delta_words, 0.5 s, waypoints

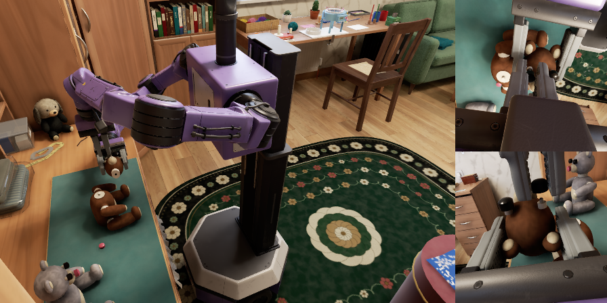R -351 604 709, 40 0 -92, -92 -1 -40, 57. L -372 549 720, 0 100 0, 92 0 40, 13. Base. Camera 757, 0 61 79, 100 0 0

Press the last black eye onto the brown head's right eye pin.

R right 0 close 9 L right 1 down 9 near 1 tipaway 0 close 13 B500500500
